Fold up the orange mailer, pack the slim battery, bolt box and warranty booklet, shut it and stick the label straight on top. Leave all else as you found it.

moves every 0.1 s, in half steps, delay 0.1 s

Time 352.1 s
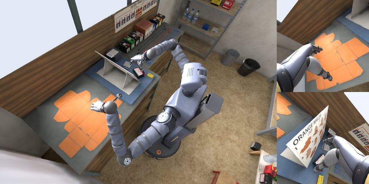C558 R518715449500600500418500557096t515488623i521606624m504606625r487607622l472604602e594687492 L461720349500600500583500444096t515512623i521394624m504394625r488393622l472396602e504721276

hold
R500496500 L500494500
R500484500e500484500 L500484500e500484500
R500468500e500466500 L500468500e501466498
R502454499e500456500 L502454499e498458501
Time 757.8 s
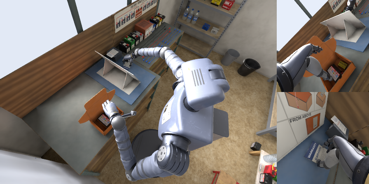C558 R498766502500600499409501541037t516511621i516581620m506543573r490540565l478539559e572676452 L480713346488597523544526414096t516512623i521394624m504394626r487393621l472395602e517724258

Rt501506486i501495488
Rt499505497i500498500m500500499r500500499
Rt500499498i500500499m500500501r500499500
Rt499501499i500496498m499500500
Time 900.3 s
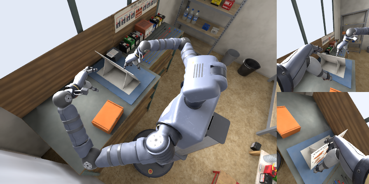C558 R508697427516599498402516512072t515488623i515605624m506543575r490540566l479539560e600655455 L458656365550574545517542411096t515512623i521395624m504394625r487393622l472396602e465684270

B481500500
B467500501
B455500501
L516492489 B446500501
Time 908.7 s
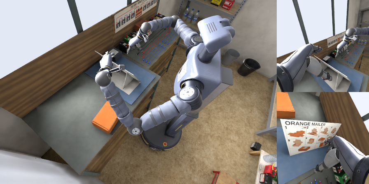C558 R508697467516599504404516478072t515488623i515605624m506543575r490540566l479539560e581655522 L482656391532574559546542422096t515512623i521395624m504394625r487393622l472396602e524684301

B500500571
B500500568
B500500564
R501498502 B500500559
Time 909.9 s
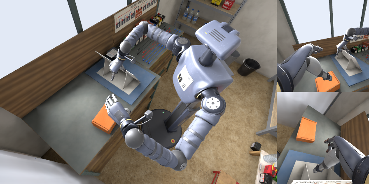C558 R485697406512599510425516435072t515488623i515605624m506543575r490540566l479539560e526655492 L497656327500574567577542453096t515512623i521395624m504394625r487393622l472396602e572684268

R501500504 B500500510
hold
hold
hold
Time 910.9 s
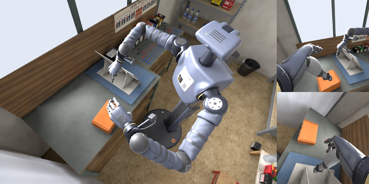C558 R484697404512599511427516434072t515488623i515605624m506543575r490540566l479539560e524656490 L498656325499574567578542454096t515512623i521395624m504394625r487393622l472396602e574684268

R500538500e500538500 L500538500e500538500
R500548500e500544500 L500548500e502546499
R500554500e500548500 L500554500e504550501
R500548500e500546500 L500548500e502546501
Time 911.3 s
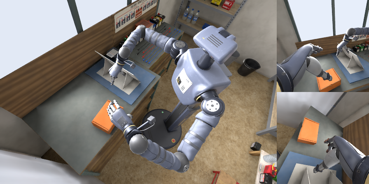C558 R484708404512599511427516434072t515488623i515605624m506543575r490540566l479539560e524665490 L498667325499574567578542454096t515512623i521395624m504394625r487393622l472396602e574694268

R500538500e500540500 L500538500e500540500
R502534499e500538500 L500534500e498538499
R502528499e500536500 L502528499e496534499
hold
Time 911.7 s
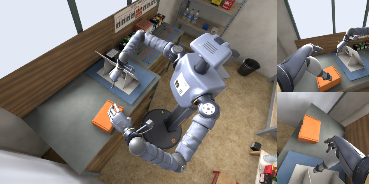C558 R484716404512599511427516434072t515488623i515605624m506543575r490540566l479539560e524674490 L498675325499574567578542454096t515512623i521395624m504394625r487393622l472396602e574703268

hold
L501498502
hold
hold
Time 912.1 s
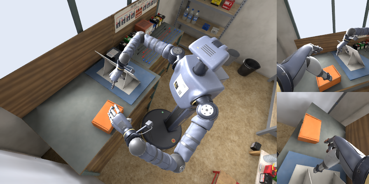C558 R484716404512599511427516434072t515488623i515605624m506543575r490540566l479539560e524674490 L498675325499574567578542454096t515512623i521395624m504394625r487393622l472396602e574703268

hold
hold
hold
hold
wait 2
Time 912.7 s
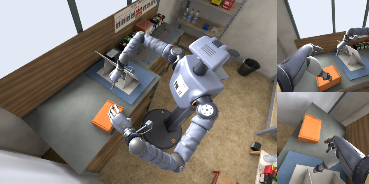C558 R484716404512599511427516434072t515488623i515605624m506543575r490540566l479539560e524674490 L498675325499574567578542454096t515512623i521395624m504394625r487393622l472396602e574703268

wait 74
R498456509502498499500t500510502i500496502
R498418523504496501500t500517502i500489502
R495430555504496501500t500516501i500489501 L502500499
R493460585506494500500t500511500i500487500
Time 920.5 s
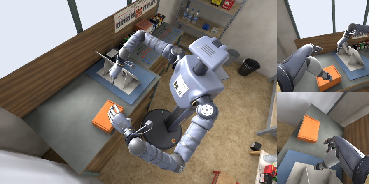C558 R484704410511599513428517433052t515502625i515595626m506543575r490540566l479539560e526670493 L498675325499574567578542454096t515512623i521395624m504394625r487393622l472396602e574703268

R489476603506494500500t500510500i500489500
R488482607506494500500t500507500i500488500
R490484605506494500500t500507500i500490500
R489484603507494502500i500495500
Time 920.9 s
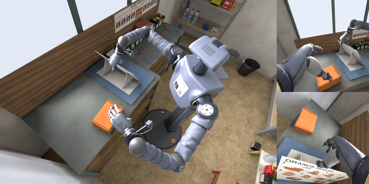C558 R481700433510598518431520430036t515512625i515581625m506543575r490540566l479539560e538669504 L498675326499574567578542454096t515512623i521395624m504394625r487393622l472396602e574703268

R489484603509494502500t500503500i500497500
R490482605508494500500t500502500
R490482605506494500500t500502500i500495500m500500499r500500499
R487484603507494502500t501510499i501487499m500500497r500500497l500500498
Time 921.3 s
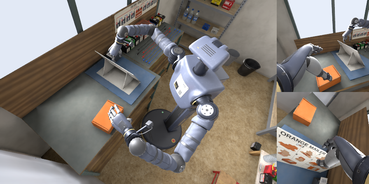C558 R479696456508597523434523428031t515515625i515578626m506543574r490540566l479539560e548668510 L498675325499574567578542454096t515512623i521395624m504394625r487393622l472396602e574703268

R485492604509492502500t500503500i500496500m500500499r500500499l500499500
R483502602509492502500t500499500i500504500m500500501r500500501l500500501
R479518597508494500500i499508500l500500501
R474534592508494500500r500500501
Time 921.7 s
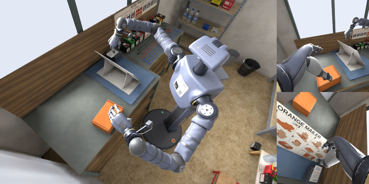C558 R475696479505595529438526426028t515517624i515577625m506543574r490540566l478539560e554668513 L498675325499574567578542454096t515512623i521395624m504394625r487393622l472396602e574703268

R470552585509492502500
R467564576507492502500
R466570570507494502500
R465572568507494502500
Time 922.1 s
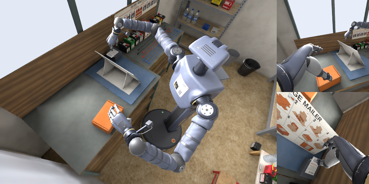C558 R468710497503594534442530424030t515516624i515578625m506543574r490540566l478539560e554669513 L498675325499574567578542454096t515512623i521395624m504394625r487393622l472396602e574703268

R465572568507494502500
R465574568509494502500e474508489
R464574566509494502500e467510484
R466568564507494502500e467514480
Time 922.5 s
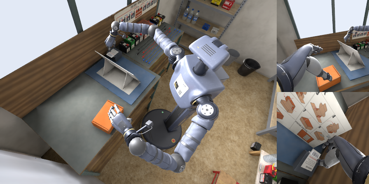C558 R460726512501592539445533424030t515516624i515578625m506543574r490540566l478539560e548672510 L498675325499574567578542454096t515512623i521395624m504394625r487393622l472396602e574703268

R480554539
R495538512502498501500
R502520499
hold
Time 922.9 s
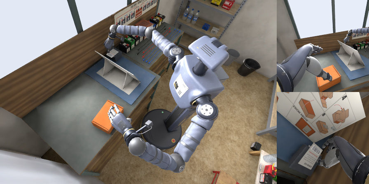C558 R457735517500591541446535423030t515516624i515578625m506543574r490540566l478539560e545674508 L498675325499574567578542454096t515512623i521395624m504394625r487393622l472396602e574703268

hold
hold
hold
hold
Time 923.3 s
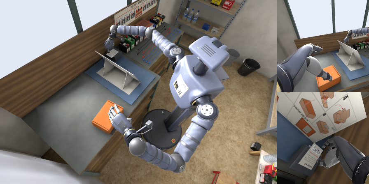C558 R457735517499591541446535423030t515516624i515578625m506543574r490540566l478539560e545674509 L498675325499574567578542454096t515512623i521395624m504394625r487393622l472396602e574703268

R499498498
hold
hold
hold
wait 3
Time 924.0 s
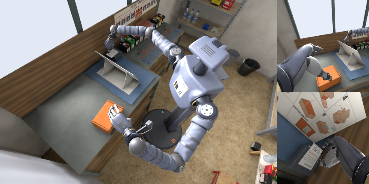C558 R457735517499591541446535423030t515516624i515578625m506543574r490540566l478539560e545674508 L498675325499574567578542454096t515512623i521395624m504394625r487393622l472396602e574703268

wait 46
R495520495
R489540491
R489546489
R487544489498498501500
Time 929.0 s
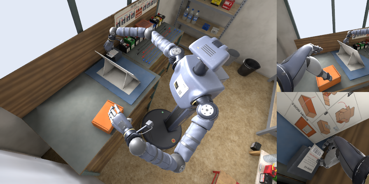C558 R455742515500591541446535423030t515516624i515578625m506543574r490540566l478539560e543676507 L498675325499574567578542454096t515512623i521395624m504394625r487393622l472396602e574703268

R492538494
R499530498501500502500
R502526501
R505524503
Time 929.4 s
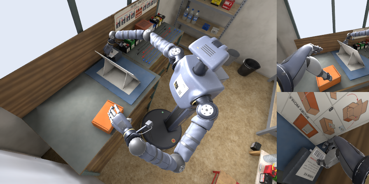C558 R454749515499591541446534423030t515516624i515578625m506543574r490540566l478539560e541679505 L498675325499574567578542454096t515512623i521395624m504394625r487393622l472396602e574703268

R504516507
R507508510
R510502512
R510500512
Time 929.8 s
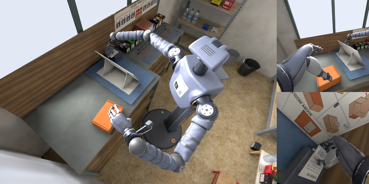C558 R456752516499591541446534423030t515516624i515578625m506543574r490540566l478539560e542680506 L498675325499574567578542454096t515512623i521395624m504394625r487393622l472396602e574703268

R507500509
hold
hold
hold
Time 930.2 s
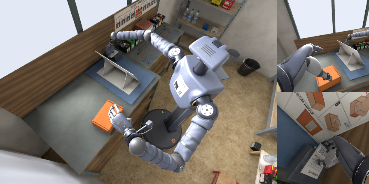C558 R456752518499591541446534423030t515516624i515578625m506543574r490540566l478539560e543680506 L498675325499574567578542454096t515512623i521395624m504394625r487393622l472396602e574703268

hold
hold
hold
hold
hold
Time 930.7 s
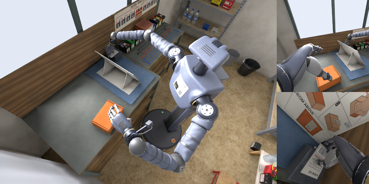C558 R456752518499591541446534423030t515516624i515578625m506543574r490540566l478539560e542680506 L498675325499574567578542454096t515512623i521395624m504394625r487393622l472396602e574703268

hold
R500498500
hold
hold
hold
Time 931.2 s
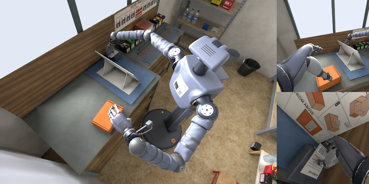C558 R456751518499591541446534423030t515516624i515578625m506543574r490540566l478539560e542680506 L498675325499574567578542454096t515512623i521395624m504394625r487393622l472396602e574703268

hold
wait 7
R500498500499500498500t500503500i500499500
R500496500t500506500i500495500
R499494498t500506500
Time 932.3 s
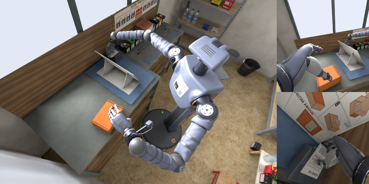C558 R456751518499591541447534423029t515517624i515578625m506543574r490540566l478539560e542680506 L498675325499574567578542454096t515512623i521395624m504394625r487393622l472396602e574703268

R499492498t500505500i500496500
R499492498t500504500i500496500
R499492496t500504500i500496500
R497494497t500504500i500496500
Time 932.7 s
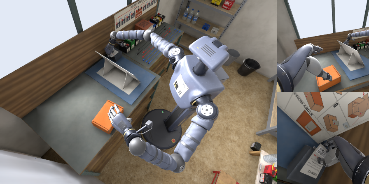C558 R456750517499591541447534423020t515523624i515573625m506543574r490540566l478539560e542679506 L498675325499574567578542454096t515512623i521395624m504394625r487393622l472396602e574703268

R497496497t500504500i500496500
R497498497t500504500i500496500
R499498496t500504500i500496500
R499498498t500505500i500496500
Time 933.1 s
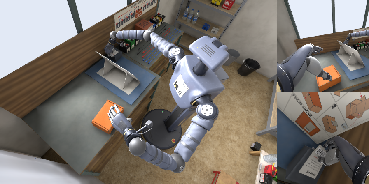C558 R455749516499591541447534423013t515528625i515568625m506543574r490540566l478539560e542679506 L498675325499574567578542454096t515512623i521395624m504394625r487393622l472396602e574703268

R499498498t500504500i500496500
R499500496t500504500i500496500
R499500496t500504500i500495500
R497500497t500505500i500495500
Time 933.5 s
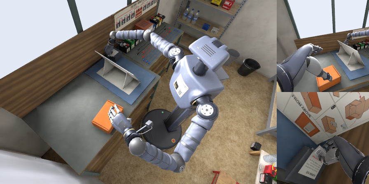C558 R455749516499591541447534423006t516532625i516564625m506543574r490540566l478539560e542679506 L498675325499574567578542454096t515512623i521395624m504394625r487393622l472396602e574703268

R497500497t499505500i500495500
R499502496t499505500i500495500
R499502496t500505500i501495500
Rt500501500i501495500
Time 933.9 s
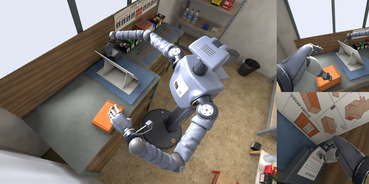C558 R455749515499591541447534423000t515537625i516558626m506543574r490540566l478539560e541679505 L498675325499574567578542454096t515512623i521395624m504394625r487393622l472396602e574703268

Rt501504498i501496498
R500500500t501509497i501492497m500500497r500500498l501500498
Rt502512496i501493497r500500497
Rt502513496i501493498m500500497l501500497
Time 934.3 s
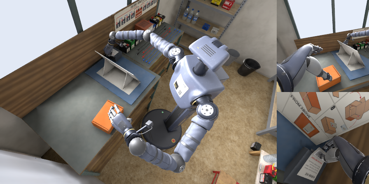C558 R455749515499591541447534423000t515538624i517554625m506544573r490540565l479539559e541679505 L498675325499574567578542454096t515512623i521395624m504394625r487393622l472396602e574703268

Rt502513496i501493498m500500497r500500497
Rt502514495i501492497m500500497r500500497l501500497
Rm500500497
Rm500500497r500500497l500501498
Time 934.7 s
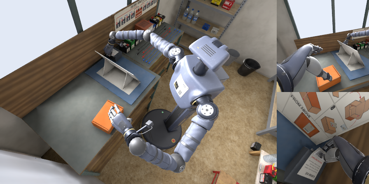C558 R455749515499591541446534423000t515539624i517553624m506544569r490540562l479539555e541679505 L498675325499574567578542454096t515512623i521395624m504394625r487393622l472396602e574703268

Rm500500497l500500498
Rm500500497r500501497l500500498
Rm500500497l500501498
Rm500500497r500501498
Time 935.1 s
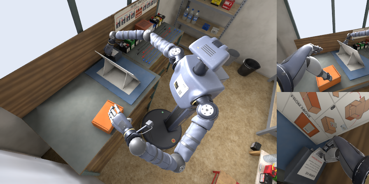C558 R455749515500591541446535423000t515539624i517553624m506544566r490540559l479540553e541679505 L498675325499574567578542454096t515512623i521395624m504394625r487393622l472396602e574703268

hold
Rm500501498r500501498l500501499
hold
hold
Rr499502499
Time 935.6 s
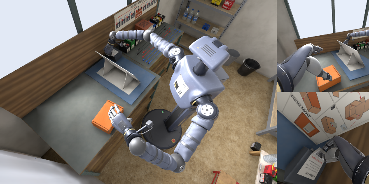C558 R455749515500591541446535423000t515539624i517553624m506545563r490543556l478542551e541679505 L498675325499574567578542454096t515512623i521395624m504394625r487393622l472396602e574703268

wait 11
Rt503514495i501494498
hold
hold
hold
hold
hold
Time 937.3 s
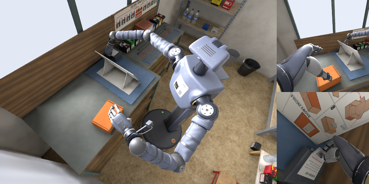C558 R455749515499591541446535423000t515539624i517553624m506545563r490543556l478542551e541679505 L498675325499574567578542454096t515512623i521395624m504394625r487393622l472396602e574703268

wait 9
R500498500
R503494503
R504492505t504515494i501495498
R504492505i501494498
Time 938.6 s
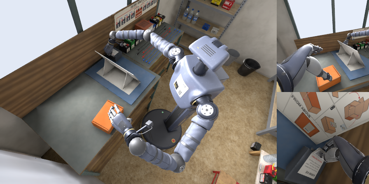C558 R455748516500591541447534423000t515542624i517553625m506545563r490543556l478542551e542679506 L498675325499574567578542454096t515512623i521395624m504394625r487393622l472396602e574703268

R504490505t503512495
R506486507t503510496i501491497
R506484507499500502500t502509497
R506482507497500503500
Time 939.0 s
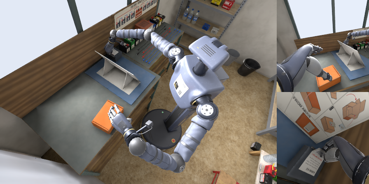C558 R456745517499591540446533423000t516544623i516554625m506545563r490543556l478542551e543678507 L498675325499574567578542454096t515512623i521395624m504394625r487393622l472396602e574703268

R507482509496500501500
R507482509496500501500
R504490505
hold
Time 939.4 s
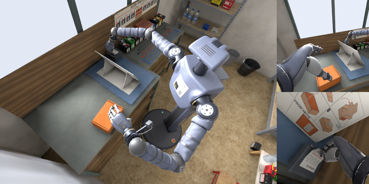C558 R457742519498592538446531422000t516544623i516554625m506545563r490543556l478542551e545677508 L498675325499574567578542454096t515512623i521395624m504394625r487393622l472396602e574703268

R500500500
hold
hold
hold
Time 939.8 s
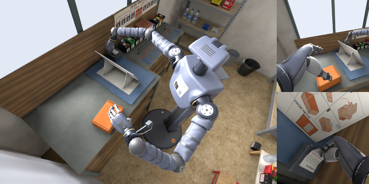C558 R457742519498592538446531422000t516544623i516554625m506545563r490543556l478542551e545677508 L498675325499574567578542454096t515512623i521395624m504394625r487393622l472396602e574703268

hold
hold
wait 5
Rt501509497i502490496
hold
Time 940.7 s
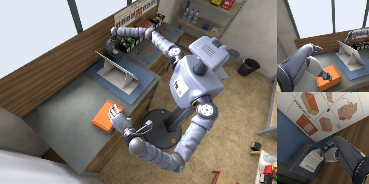C558 R457742519498592538446531422000t516544623i516554625m506545563r490543556l478542551e545677508 L498675325499574567578542454096t515512623i521395624m504394625r487393622l472396602e574703268

hold
hold
hold
hold
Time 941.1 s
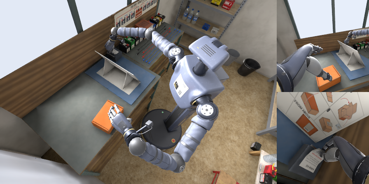C558 R457742519498592538446531422000t516543623i517554625m506545563r490543556l478542551e545677508 L498675325499574567578542454096t515512623i521395624m504394625r487393622l472396602e574703268

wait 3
R504492505
R507484509499500502500
R507480510
R507482510498500501500
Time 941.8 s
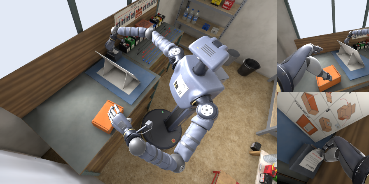C558 R458740520497593538446530422000t516543623i517554625m506545563r490543556l478542551e547676509 L498675325499574567578542454096t515512623i521395624m504394625r487393622l472396602e574703268

R507482510496500501500
R510482512
R510480512497500503500
R509476510495500504500
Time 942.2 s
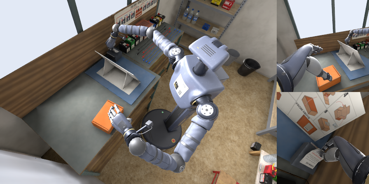C558 R460735523495593535445527421000t516543623i517554625m506545563r490543556l478542551e549674511 L498675325499574567578542454096t515512623i521395624m504394625r487393622l472396602e574703268

R509472510493500504500
R508466512493500504500
R510458512491500507500
R511450511488500510500
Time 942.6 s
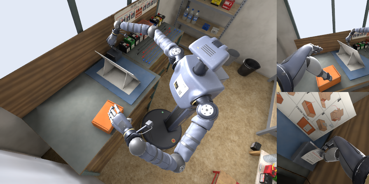C558 R461729525493595531445522420000t516543623i517554625m506545563r490543556l478542551e552673512 L498675325499574567578542454096t515512623i521395624m504394625r487393622l472396602e574703268

R514446513488500508500
R514450513488500508500
R508470508
R502490501
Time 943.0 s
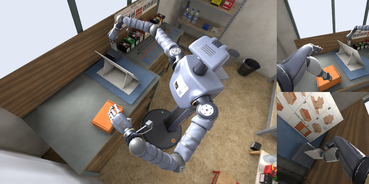C558 R464718527486596522443511418000t516543623i517554625m506545563r490543556l478542551e556671514 L498675325499574567578542454096t515512623i521395624m504394625r487393622l472396602e574703268

hold
hold
hold
hold
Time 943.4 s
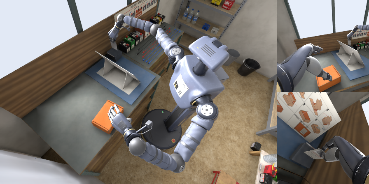C558 R464718527487597522444511418000t516543623i517554625m506545563r490543556l478542551e556671514 L498675325499574567578542454096t515512623i521395624m504394625r487393622l472396602e574703268

hold
hold
hold
hold
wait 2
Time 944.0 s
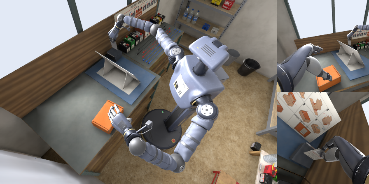C558 R464718527487597522444511418000t516543623i517554625m506545563r490543556l478542551e556671514 L498675325499574567578542454096t515512623i521395624m504394625r487393622l472396602e574703268

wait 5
Rt500509497i502489496
hold
hold
hold
